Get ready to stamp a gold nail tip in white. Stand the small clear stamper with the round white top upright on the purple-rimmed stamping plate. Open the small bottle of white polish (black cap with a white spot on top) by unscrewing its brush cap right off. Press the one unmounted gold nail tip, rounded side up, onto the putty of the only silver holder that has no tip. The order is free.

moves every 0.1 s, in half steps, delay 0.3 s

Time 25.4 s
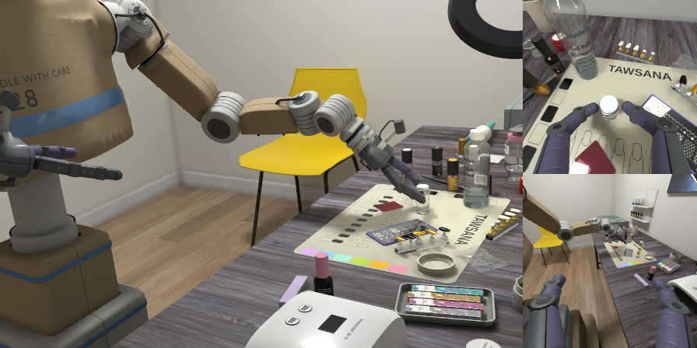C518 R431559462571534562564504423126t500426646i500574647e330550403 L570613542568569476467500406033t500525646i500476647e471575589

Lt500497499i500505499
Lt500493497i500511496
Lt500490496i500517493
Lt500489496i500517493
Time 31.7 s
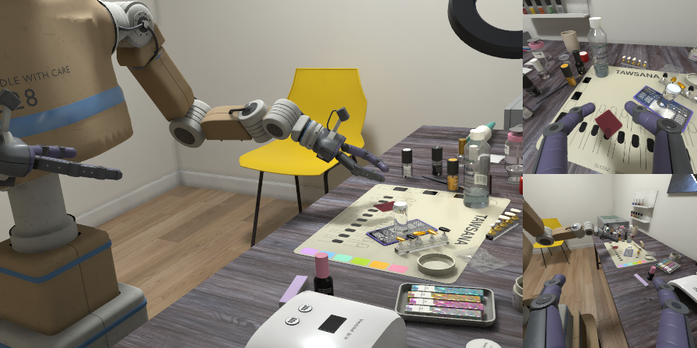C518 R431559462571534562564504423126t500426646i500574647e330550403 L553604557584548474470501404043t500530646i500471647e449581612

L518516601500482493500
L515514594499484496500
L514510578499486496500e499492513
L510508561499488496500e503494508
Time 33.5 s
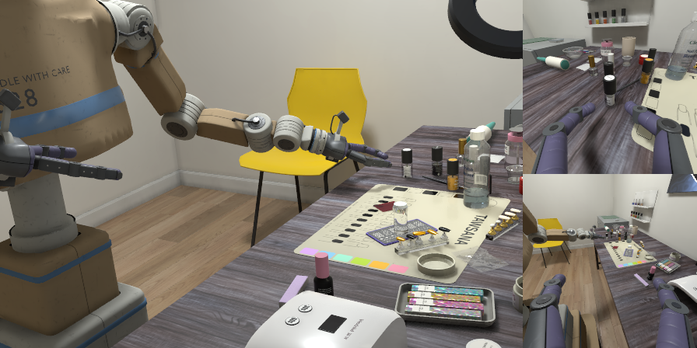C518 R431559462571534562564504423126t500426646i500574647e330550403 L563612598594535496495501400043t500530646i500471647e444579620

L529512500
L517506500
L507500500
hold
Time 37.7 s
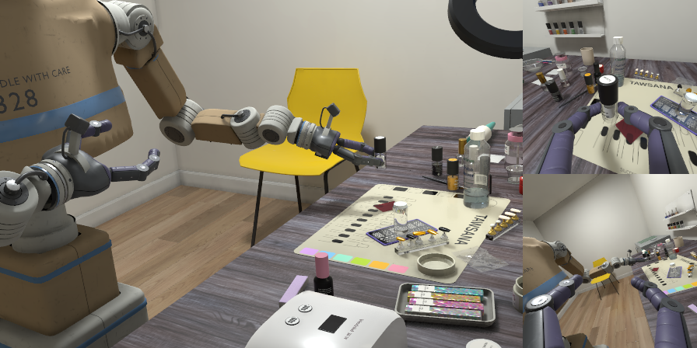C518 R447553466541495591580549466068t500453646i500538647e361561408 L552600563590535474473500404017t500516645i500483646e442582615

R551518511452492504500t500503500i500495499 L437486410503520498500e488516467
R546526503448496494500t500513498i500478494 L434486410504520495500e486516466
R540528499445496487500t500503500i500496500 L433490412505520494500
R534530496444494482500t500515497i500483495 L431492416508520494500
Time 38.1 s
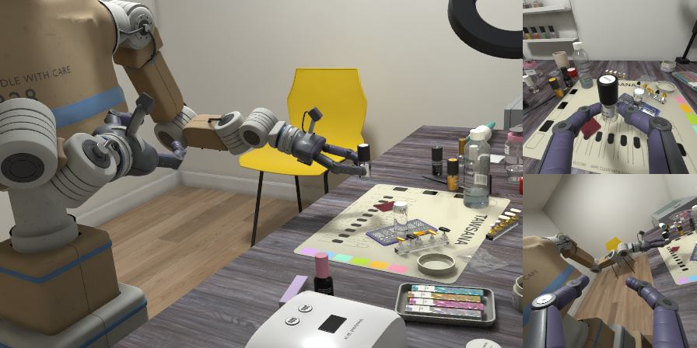C518 R457555473521514597576560475051t500463646i500531647e385544409 L540598543586534462459501409017t500516645i500483646e440585610

R527528496446492481500t500499501i500511503 L429492417510522493500
R519528497448490480500 L429492420509522492500
R515528497447488478500 L423494419510522490500
R508526497448486477500 L420496421512522489500
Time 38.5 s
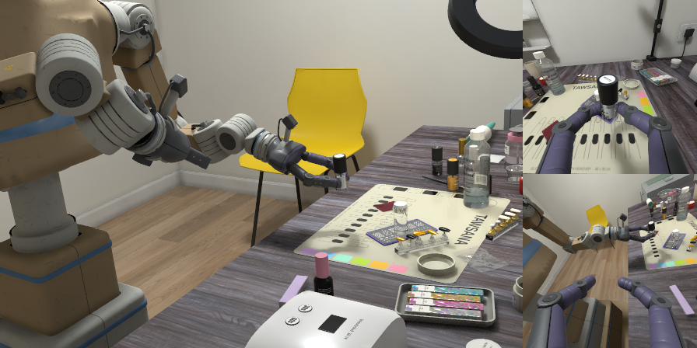C518 R466562473520548585582540459030t500472645i500519645e397528413 L526596523581534451446507416017t500516645i500483646e435588602

R505522497449484479500 L419498424514522488500e474508458
R502520496450484480500 L419498424514522488500e474506458
R501516497453484481500 L421498426514520488500e471502454
R498512497459484479500 L419498427514520488500e471500454
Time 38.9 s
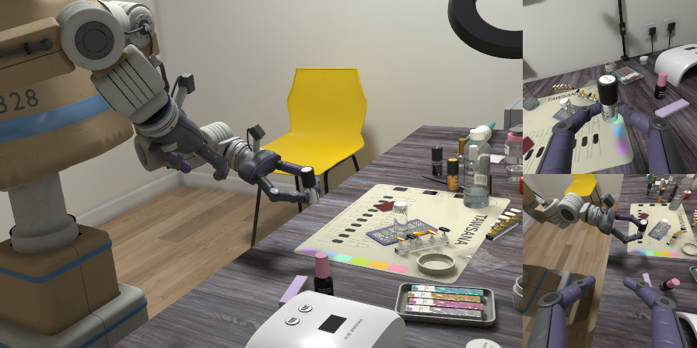C518 R470570471523576560591506458041t500470646i500528647e402518417 L508595504574533441433519428017t500516645i500483646e427591591

R498506497466486482500 L420498429514522488500e474498455
R498504497471488486500 L425498432514520488500e478498457
R499500498479490490500 L437498443512516489500
R498500501486494493500 L457498462508512494500
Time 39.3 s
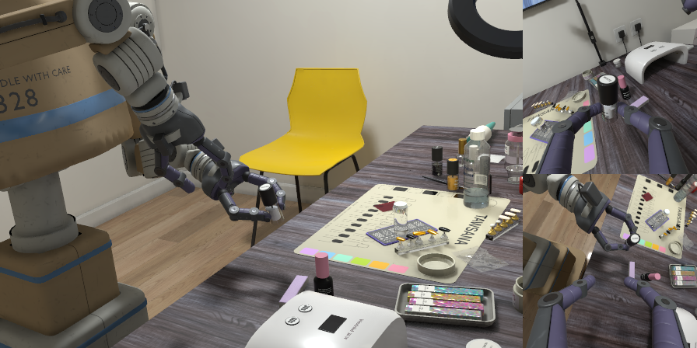C518 R471574470529588537594481471042t500470646i500529647e403514420 L491596488567533433426532441017t500516645i500483646e420592582

R498498501492496496500 L474498479505508497500
R498496501496498498500 L486496490
hold
hold
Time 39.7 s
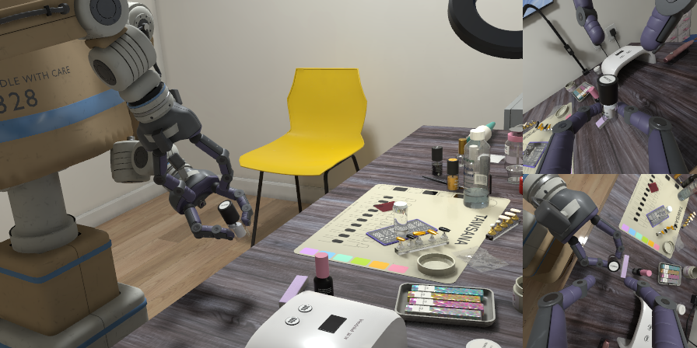C518 R471575469534590526594470481042t500470646i500529647e404512421 L479596477562534429422541452017t500516645i500483646e417591576

L499498503
hold
hold
R498498504
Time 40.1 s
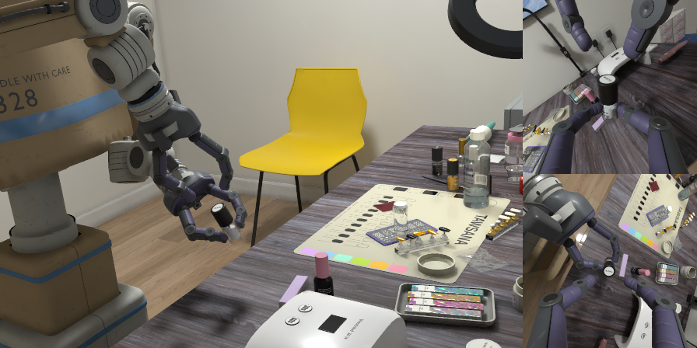C518 R471575468534591525594470482042t500470646i500529647e404511421 L478596476561534429422542453017t500516645i500483646e416591576

R496496505 L499498503
hold
hold
hold
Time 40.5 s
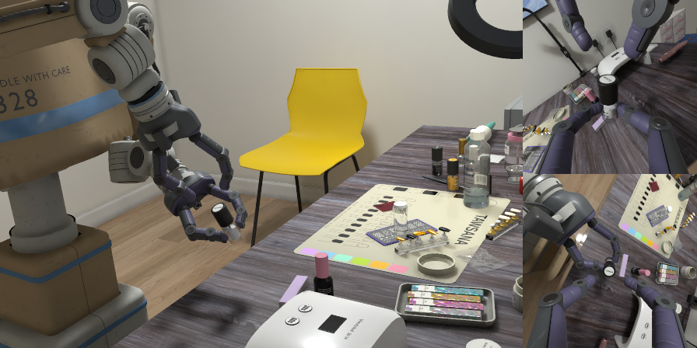C518 R471575469534591525594470482042t500470646i500529647e404512421 L478596476561534429422542453017t500516645i500483646e416591576

R498498501501502502500
R498500501503506501500 Lt500472485i500543472
R499504503504512502500
R502506503506518505500
R503508505509524506500
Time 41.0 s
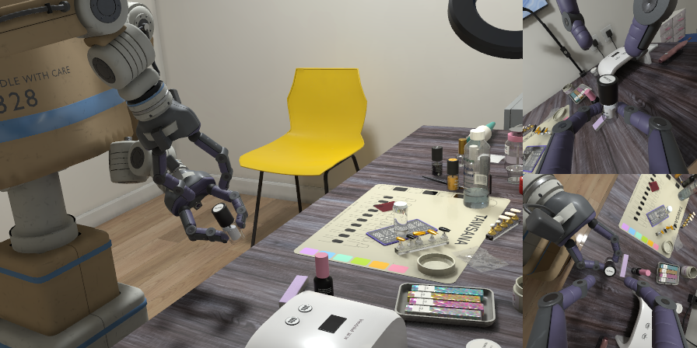C518 R471575469534591525594471480042t500470646i500529647e404511421 L478596476561534429422542453017t500516645i500483646e417591576

R503510505510526508500
R501510504510528508500
R502510503510530508500e505506504
R503514505510530508500
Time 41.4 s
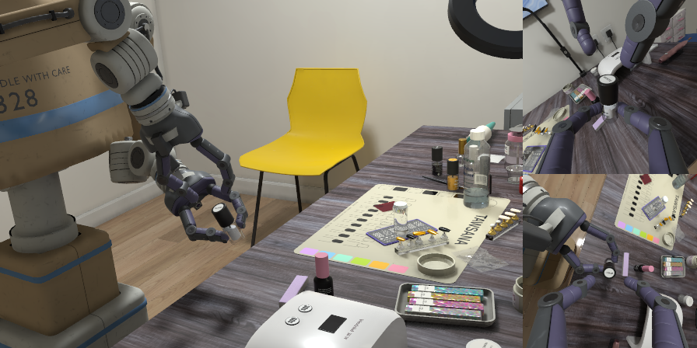C518 R472577470534591525591475465042t500470646i500529647e405513421 L478596476561534429422542453017t500517645i500483646e417591576

R504518507510526508500
R510524510508518504500
R511532512504512502500
R510528508
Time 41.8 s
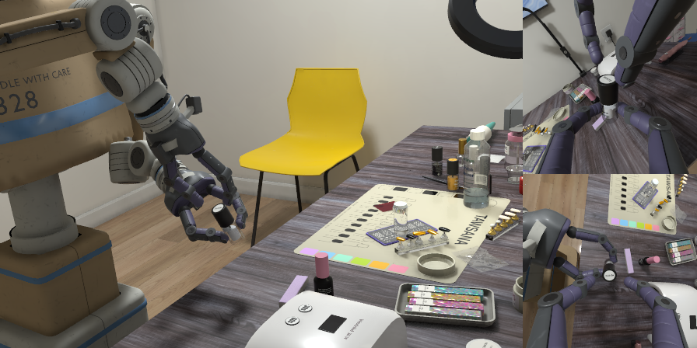C518 R473581470534591525581485443042t500470646i500529647e406517423 L478596476561534429422542453017t500517645i500483646e416592576

R507520507
hold
R498500501500500500500
hold
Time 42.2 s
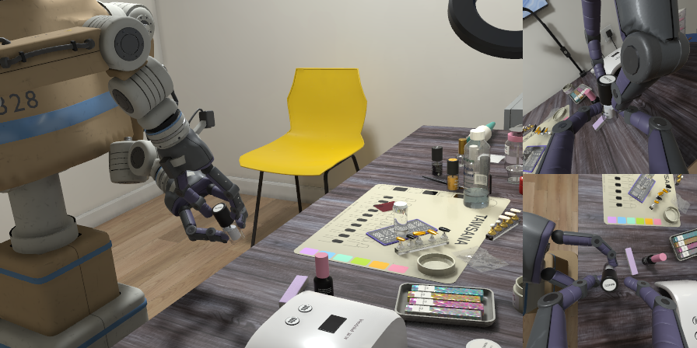C518 R476587472534591525578487439042t500470646i500529647e408521425 L478596476561534429422542453017t500517645i500483646e416591576

Rt500505500i500495500 L498498501
R497498502
Rt500505500i500494500
Rt500505500i500494500
Rt500505500i500494500
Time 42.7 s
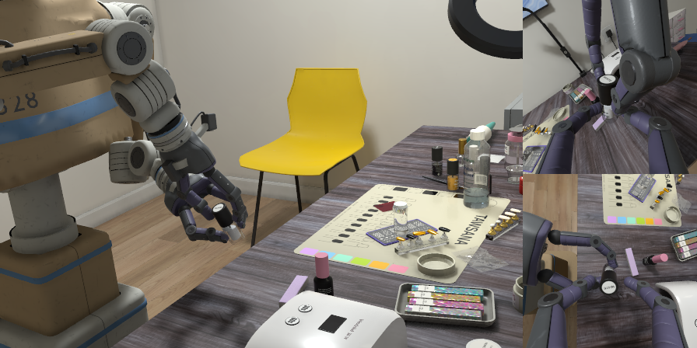C518 R476587472534591525578488439040t500471646i500528647e408521426 L478596476561534429422542453017t500517645i500483646e416591576

Rt500505500i500494500
Rt500505500i500494500
Rt500501500i500499500
Rt500511496i500482493
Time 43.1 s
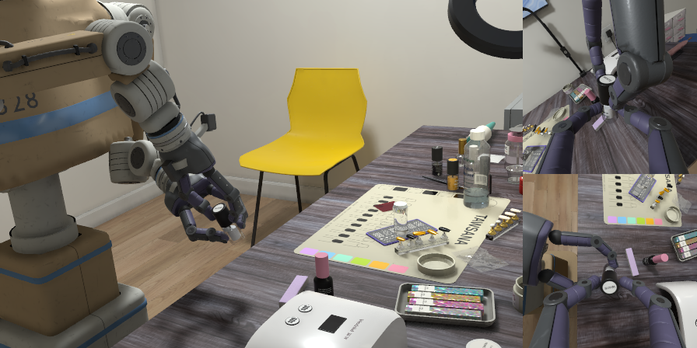C518 R476587472534591525578488439024t500479646i500520647e408521426 L478596476561534429422542453017t500517645i500483646e416591576

Rt500523489i500466482
Rt500531483i500457471
Ri500458473
Rt500530484i500457473
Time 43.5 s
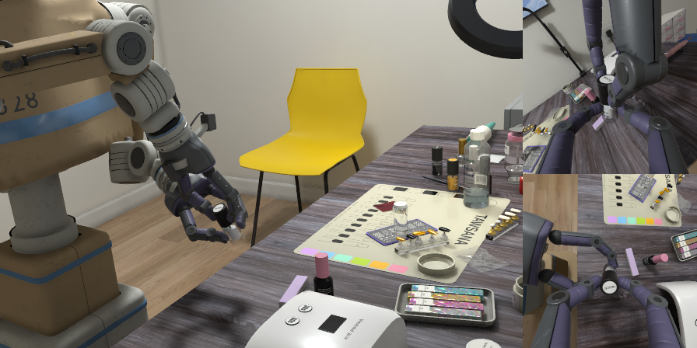C518 R476587472534591525578488439020t500481646i500517647e408521425 L478596476561534429422542453017t500517645i500483646e416591576

hold
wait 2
R498496501485458488500
R498496501470418477500
R498496501464402471500
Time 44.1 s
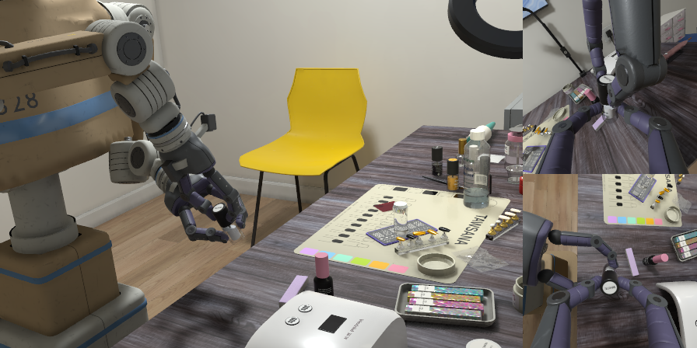C518 R476588472534591525578488439018t500482645i500517646e408521426 L478596476561534429422542453017t500516645i500483646e416591576

R498494501461398471500e501468502 Lt500470484i500541474
R498494501461396471500
R498496501465404473500
R498498501479440483500
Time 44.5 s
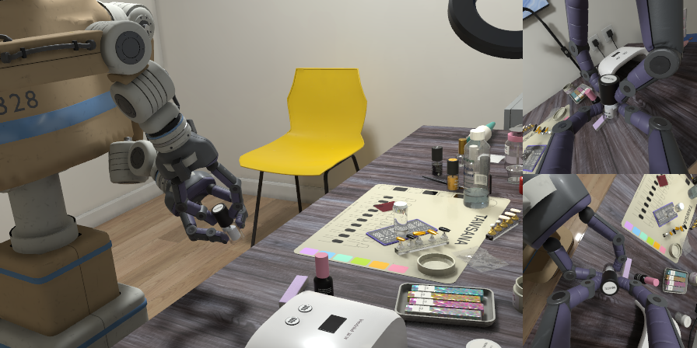C518 R476587472534591525593464505018t500482645i500517646e408516425 L478596476561534429422542453017t500518646i500484645e416591576

R498496501491478494500
hold
hold
R498496501485460488500t500526488i500463479 L498498501503504501500t500474487i500536480
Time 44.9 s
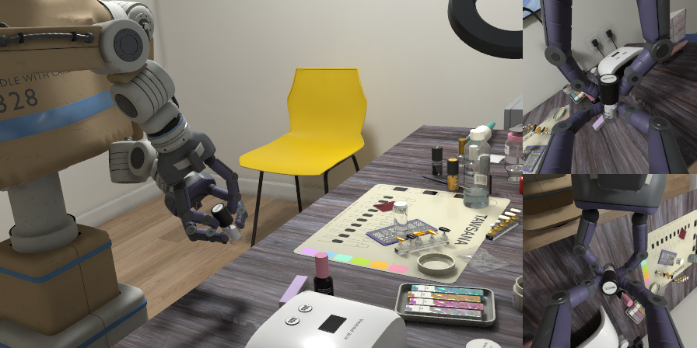C518 R476587472534591526575458551018t500482645i500517646e408513425 L478596476561534429422542453017t500517646i500484645e417591576

R498496501470420477500t500522490i500467483e499474503 L498496501504510502500t500478490i500531484
R498496501465406473500t500520491i500470485 L499496503504512502500t500480491i500528486
R498496501465406473500t500518492i500473487 L501496502504512502500t500482493i500526488
R498496501463404474500t500517493i500474488 L501498502505512504500t500483493i500525489
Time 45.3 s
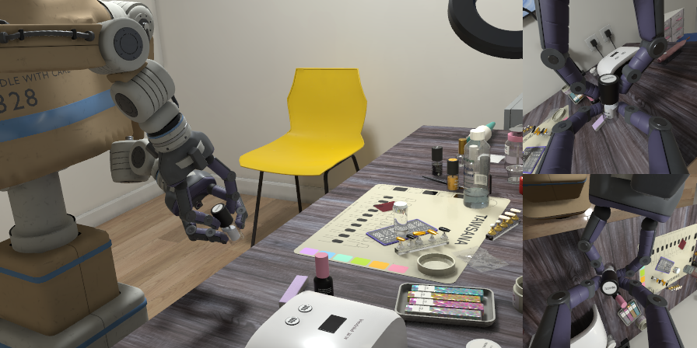C518 R476587472534591525554459574018t500482645i500517646e408510426 L478596476559536427420542457017t500517646i500484645e418591577

R498496501463404474500t500516494i500476489e502470513 L498496501505512504500t500484494i500523490
R498496501465404473500i500477490 L499496503504512502500i500522491
R497496499465404473500t500515494 L498496501504512502500t500485494
R497496499464404471500i500478490 L498496501505512504500i500521491
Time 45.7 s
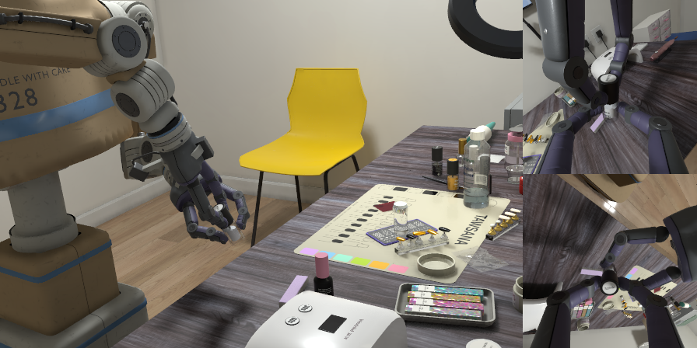C518 R476587472534591525493476597019t500482645i500517646e408506427 L478596476552539424416541464018t500518646i500484646e422591579

R498496501464404471500i500479491e502472518 L498496501505512504500
R498496501463404474500 L498496501502512503500
R497496499463406474500 L498496501502512503500i500521491
R498496501465406473500 L498496501504512502500t500486494
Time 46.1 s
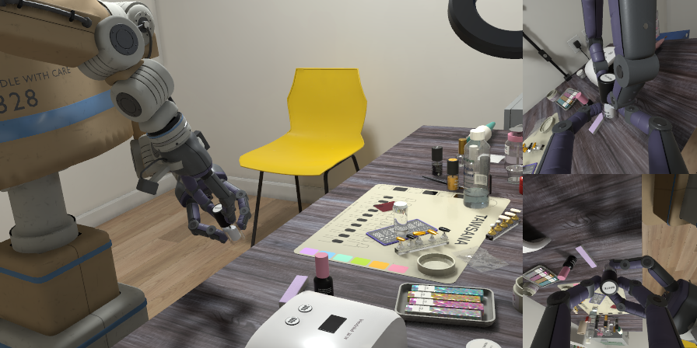C518 R476587472534590526429507570019t500481646i500517646e408500429 L479596476545543422413540473018t500518646i500483646e428592582

R498496501464404471500e500492507 L498496501505512504500
R497496499465406473500e500500500 L497496499505514504500
R497496499465404473500e502504499 L497498499504514502500
R498496501465406473500e501500502 L497498499504512502500
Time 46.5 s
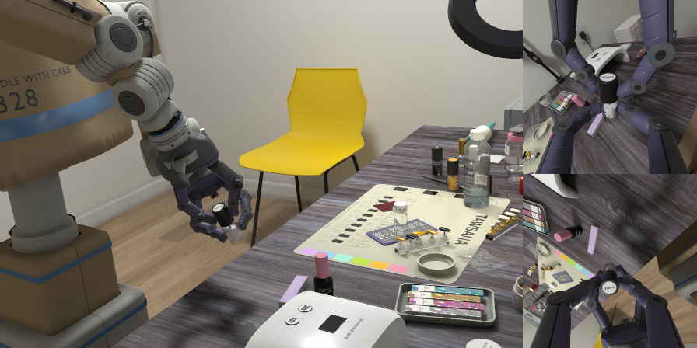C518 R476587472534591525407537492019t500481646i500517646e408494433 L479596476536547419410539482018t500518646i500483646e436591584

R498496501465406473500e501500502 L498498501505512504500
R498496501465406473500e501506497 L500496500505512504500
R498498501465404473500e501506497 L497498499505512504500
R497498499464402471500e500502500 L497498499505514504500
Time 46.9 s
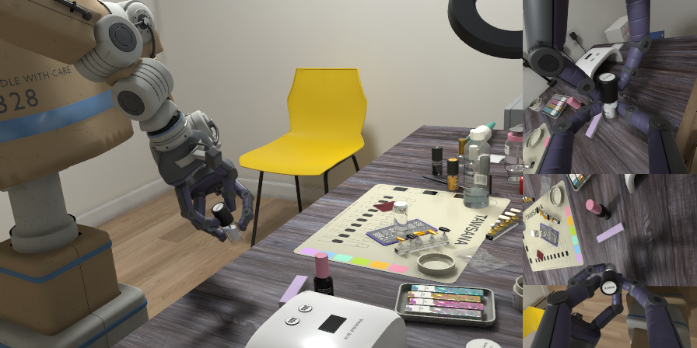C518 R476587472534591525438541433019t500481646i500517646e408494433 L479596476529549418408537490018t500518646i500483646e441590584

R497496499464404471500e501500502 L497496499504514502500
R498496501465406473500 L499498498504512502500
R498496501465404473500 L500498500505512504500
R496496501465404473500 L498498501507512503500
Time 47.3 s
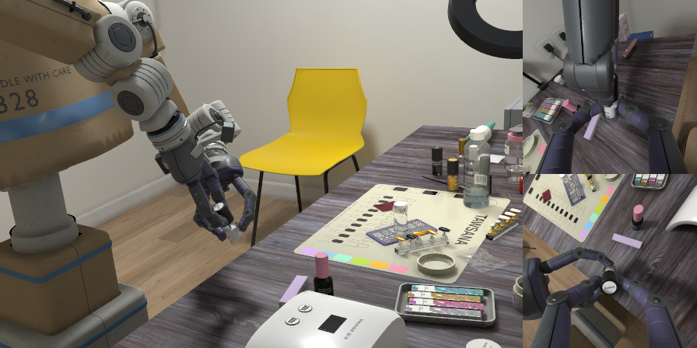C518 R476587472534591525515521403019t500481646i500517646e408494433 L479596476519553417406535500018t500518646i500483646e450587581

R497496499466410475500 L498496501506512501500
R496494498477444484500 L497496499503508501500
R494490499
R494492499500496500500
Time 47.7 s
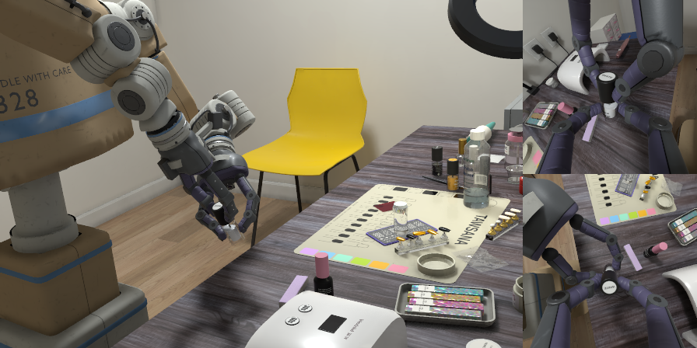C518 R476587472534590525571493429019t500481646i500517646e408491436 L479596476512556418406533508018t500518646i500483646e455585579

hold
hold
hold
hold
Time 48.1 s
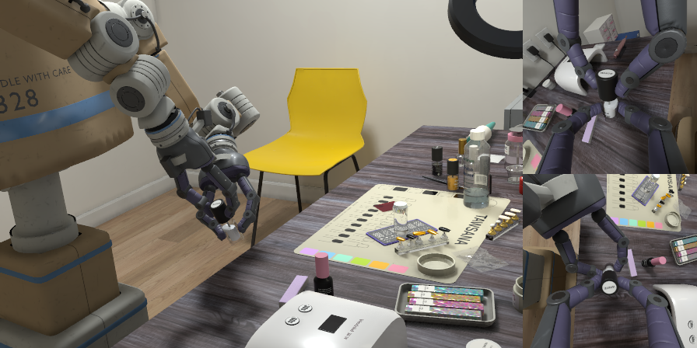C518 R475586472534591525581486443019t500481646i500517646e407488438 L479596476510557418406532511018t500518646i500483646e457584579

R497496499
L497496499
hold
hold
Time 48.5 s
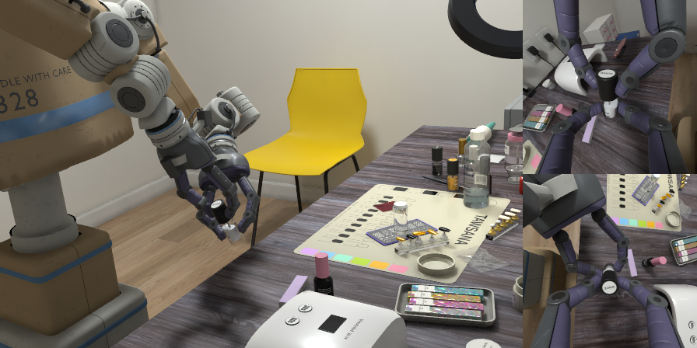C518 R475586472534591525581486443019t500481646i500517646e407489438 L479596476510557418406532511018t500518646i500483646e457584579

R493490497t500514495i500481492 L497496499t500487495i500519492
R489478495t500512496i500482493 Lt500488495i500517493
R484464491t500511496i500484494 Lt500489496i500516494
R481450486i500485494 Lt500490496i500515494
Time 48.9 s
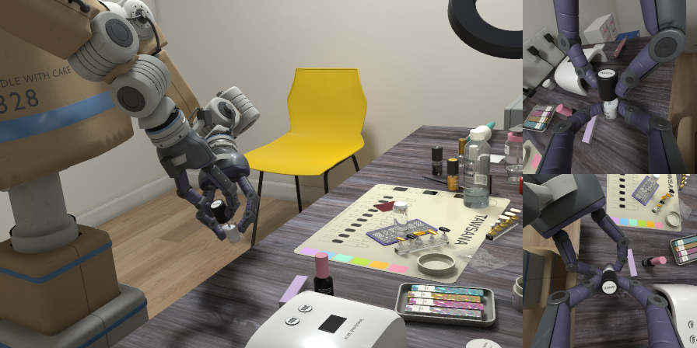C518 R475586472534591525581486443019t500481646i500517646e407488438 L479596476510557418406532511018t500518646i500483646e457584578

R477446484i500486495 Li500514495
R478448486503504501500t500510497 L498498501500498500500
R485472496516522506500 L506498508498496501500t500490497
R491496504533542514500i500486495 L514496517497492502500i500513495
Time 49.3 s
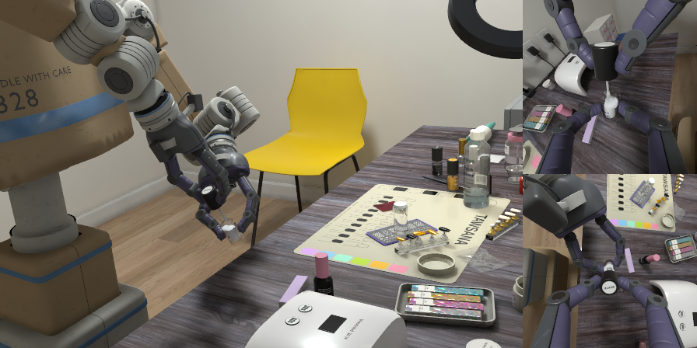C518 R472577469534591525581486443020t500481646i500517646e404483436 L479595476510557418406532511019t500518646i500483646e457584578

R493512507547560523500 L531498532493486504500
R492514506558572528500i500487495 L547498548489478505500
R491514504560574532500 L559498562486472507500
R491514501561576536500 L567498570484468508500
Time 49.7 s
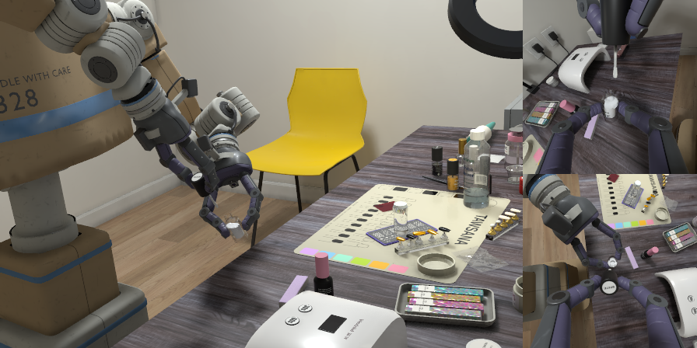C518 R470573469534588533567502426020t500481646i500517646e399481430 L481595479513555418405531506019t500518646i500483646e457584580

R493516500561576541500 L572496574484468508500
R493516500562574542500 L574498573484468508500
R493516497562570542500e475572459 L573498572484466508500
R493518497565570545500e472572466 L572498574484464508500
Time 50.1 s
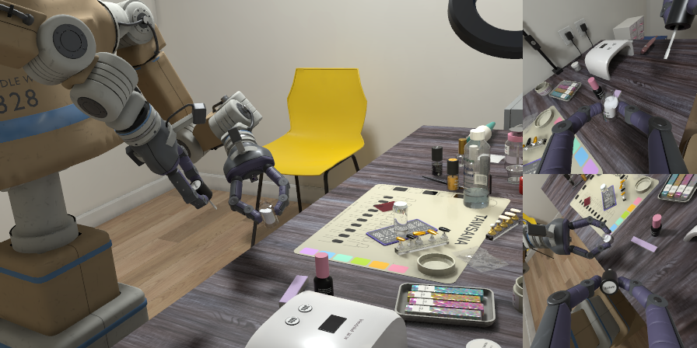C518 R468577470537577553504555417020t500481646i500518646e394499414 L498595494529547417405524480019t500518646i500483646e450586595

R492516498564568548500 L571498575484466508500e471506522
R492518498565566550500 L570502578486466507500e475502517
R494514499567564549500 L569500581486466505500
R493518497568560550500 L568504582489466505500
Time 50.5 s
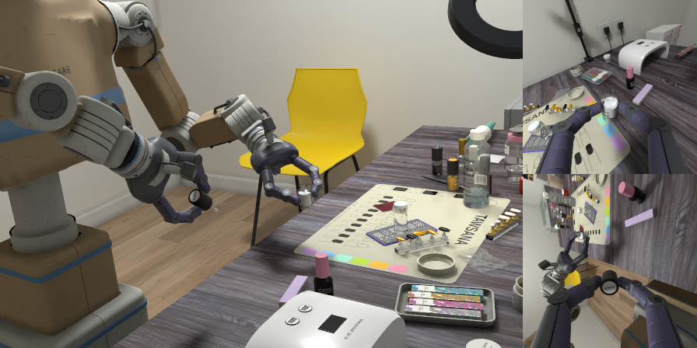C518 R467581470543564563454576454020t500481646i500518646e389509407 L512595508544541420410515458019t500518646i500483646e445586601

R495512496569556552500 L565504582491466504500
R495514496569554552500 L562506584492466503500
R497514495572554553500 L558506586494466502500
R497512495575552553500 L557508587495468503500
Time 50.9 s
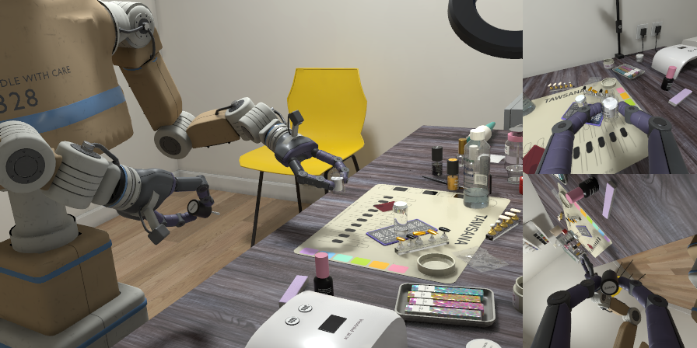C518 R467584470553549569421558520020t500481646i500518646e381525402 L528596525561536429423506437019t500518646i500483646e440586605

R496512493575548553500 L554510587497470502500
R496512491576546552500 L554510587497468499500
R496514491578544551500e468550510 L551512589500468500500
R497514488578542551500 L549512590500470500500
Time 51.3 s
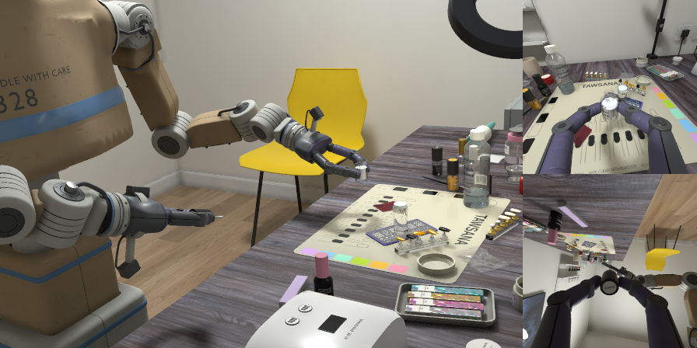C518 R467587469564534569427500568020t500481646i500518646e373540401 L541598545575535444440501420019t500518646i500483646e438586607

R497514488581540551500 L550512592500470500500
R497514488584540549500 L550512592500468500500
R495516489586538548500 L551512589500468500500
R495518489587538547500 L552514591500470500500
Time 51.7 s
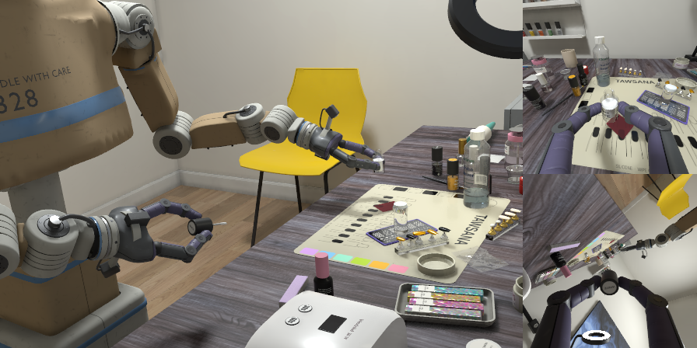C518 R467590466574523563463436567020t500481646i500518646e366551403 L553602565586534462459500409019t500518646i500483646e438587607

R495520489585536544500 L550512587502470499500e533492495
R495522489587534543500 L546514582502472499500
R492524488590534540500e474540532 L539522565502478499500
R489526488592536539500e472540534 L532534544500484500500
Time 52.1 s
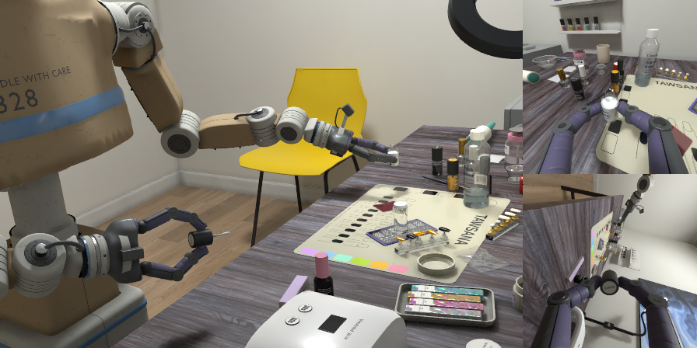C518 R467594463584514552507402517020t500481646i500518646e358561408 L565605585592534482481499402019t500518646i500483646e443586605

R488530489591536538500e471540539 L520540518
R487532487591536535500e470540542 L511538505
R484534487591536530500e470538545 L504528499
R479538487590538529500e468536546 L501518497
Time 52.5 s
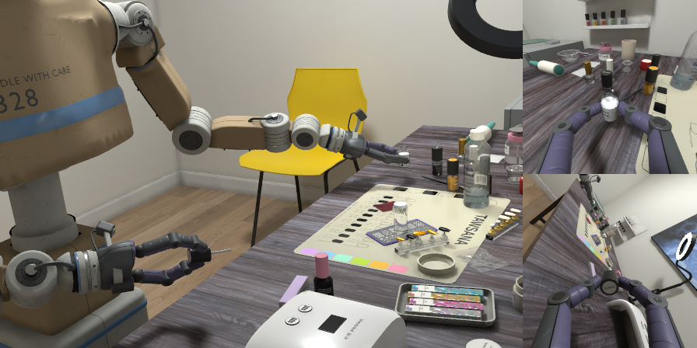C518 R465600460592512537531420449020t500481646i500518647e352570415 L573612598594534495495500400019t500518646i500483646e450584604

R478534486577534525500 L496506498
R480532489564528519500 L497500499
R488532493533516509500
R494538499512506504500
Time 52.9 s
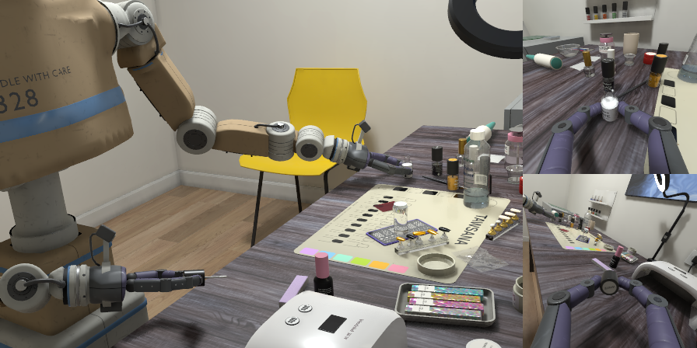C518 R462608457597515520523478405020t500481646i500518647e345578424 L575618598594534495495500400019t500518646i500483646e453584602

R497532499
R498526501
R497518499
R497512499
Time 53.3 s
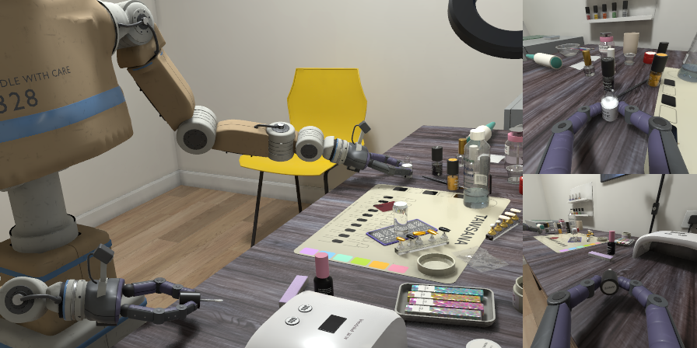C518 R460616455598518514514501401020t500481646i500518647e342582430 L575618598594534495495500400019t500518646i500483646e453584601

hold
hold
R499498498
hold
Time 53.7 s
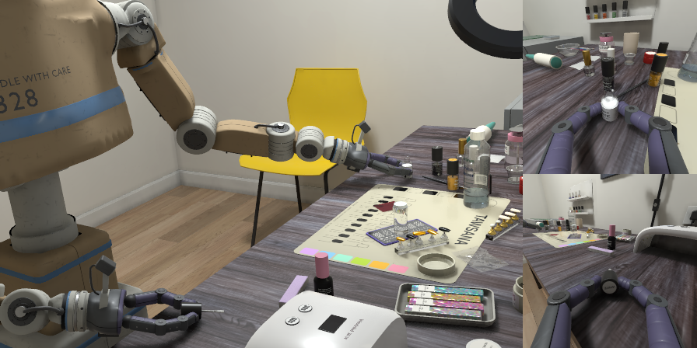C518 R460620456598517514514500401020t500481646i500518647e343583432 L575618598594534495495500400019t500518646i500483646e453584601

Rt500507497i500490497 Lt500491497
Rt500502499i500497499 Lt500496498i500507497
Rt500499500i500501500 Lt500505499i500497499
Rt500497500i500503500 Lt500511500i500489500
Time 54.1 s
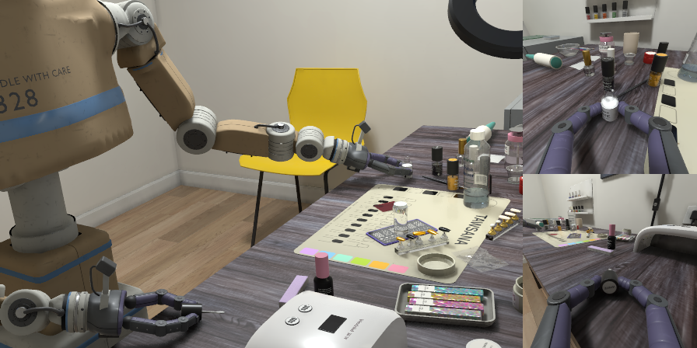C518 R460620455597518514514500401020t500481646i500518647e343583432 L575618598594534495495500400019t500518646i500483646e453584601

Rt500495500i500505500 Lt500511500i500488500
Rt500494500i500507500 Li500490501
Rt500496500i500505500 Lt500503500i500496500
hold
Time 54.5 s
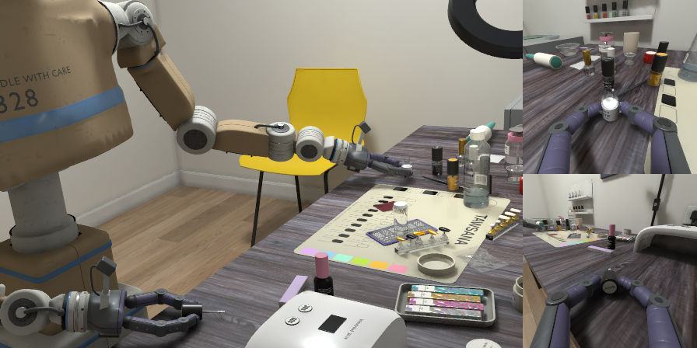C518 R460620455597518514514500401026t500478646i500521647e343583432 L575618598594534495495500400036t500527646i500475646e453584601

R496498501 L494494499
R487496499 L487492499
R476492497 L477488501
R461486495 L461478503
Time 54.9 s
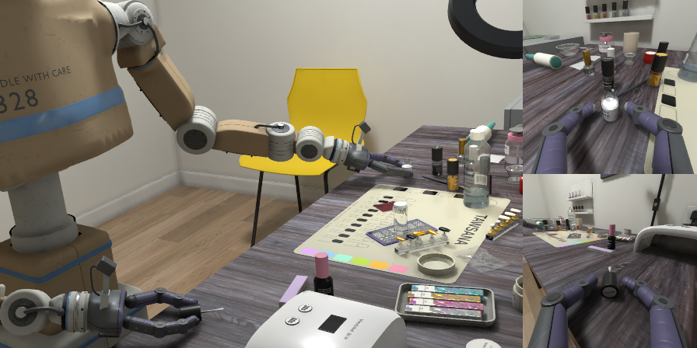C518 R460620455597518514514500401035t500474646i500525647e343583432 L575618598594534495495500400042t500530646i500471646e453584601

R447480493 L446468503
R441462492 L443450502
R444444492e450466466 L448432502
R454436493e459464465 L457426500
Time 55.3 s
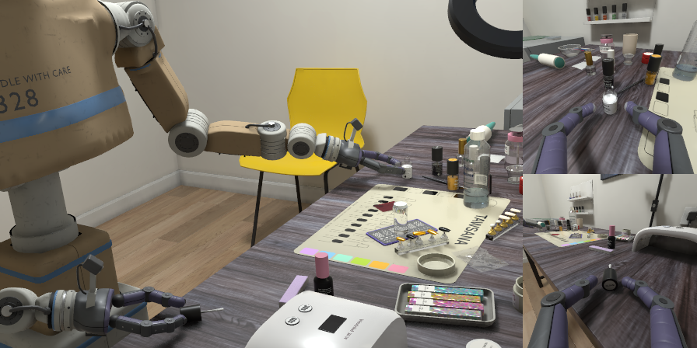C518 R453618454597518514514500401035t500474646i500525647e336581429 L567615598594534495495500400042t500530646i500471646e444586604

R463436496e466466472 L467430501
R474450498e476474482 L477448501
R484468498e486484490 L484466501
Re494494495 L493484500
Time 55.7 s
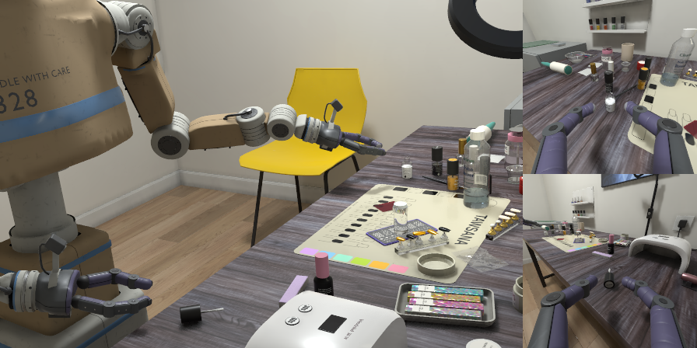C518 R443607453597518514514500401035t500474646i500526647e328575424 L558602598594534495495500400042t500530646i500471646e436587607

R497494499
L498496501
hold
hold
